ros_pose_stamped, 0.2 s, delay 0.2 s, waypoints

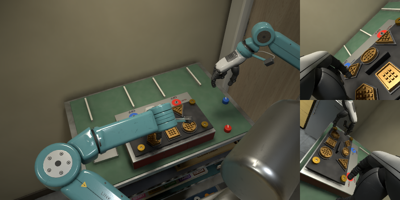R 538 -172 1047, 0 0 -100, 26 97 0, 29, tips 15 16 124, 15 77 126, 6 43 74. L 486 130 981, 0 0 -100, -100 -1 0, 37, tips 15 -11 124, 15 -82 126, 7 -44 74. Base. Camera 8 309 1683, 64 -23 -73, -36 -93 -3
right_pose: {position: {x: 0.5385, y: -0.1721, z: 1.0469}, orientation: {x: -0.132, y: -0.991, z: 0.002, w: 0.002}}
right_gripper: {position: 0.0289}
right_thumb: {thumb_x: 0.0153, thumb_y: 0.0163, thumb_z: 0.1243}
right_index: {index_x: 0.0152, index_y: 0.0772, index_z: 0.1256}
right_middle: {middle_x: 0.0061, middle_y: 0.0433, middle_z: 0.0738}
left_pose: {position: {x: 0.4856, y: 0.1304, z: 0.9811}, orientation: {x: 0.710, y: -0.704, z: 0.001, w: 0.001}}
left_gripper: {position: 0.0367}
left_thumb: {thumb_x: 0.0149, thumb_y: -0.0115, thumb_z: 0.1243}
left_index: {index_x: 0.0152, index_y: -0.0824, index_z: 0.1258}
left_middle: {middle_x: 0.0066, middle_y: -0.0439, middle_z: 0.0739}
base: {forward: 0.0000, left: 0.0000, turn_left: 0.000}

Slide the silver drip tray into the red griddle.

right_pose: {position: {x: 0.5397, y: -0.1723, z: 1.0463}, orientation: {x: -0.132, y: -0.991, z: 0.002, w: 0.003}}
right_gripper: {position: 0.0288}
right_thumb: {thumb_x: 0.0155, thumb_y: 0.0164, thumb_z: 0.1244}
right_middle: {middle_x: 0.0061, middle_y: 0.0434, middle_z: 0.0735}
left_pose: {position: {x: 0.4863, y: 0.1298, z: 0.9801}, orientation: {x: 0.710, y: -0.704, z: 0.001, w: -0.004}}
left_gripper: {position: 0.0377}
left_thumb: {thumb_x: 0.0149, thumb_y: -0.0112, thumb_z: 0.1243}
left_index: {index_x: 0.0152, index_y: -0.0827, index_z: 0.1258}
left_middle: {middle_x: 0.0066, middle_y: -0.0439, middle_z: 0.0740}
base: {forward: 0.0425, left: 0.0068, turn_left: -0.154}
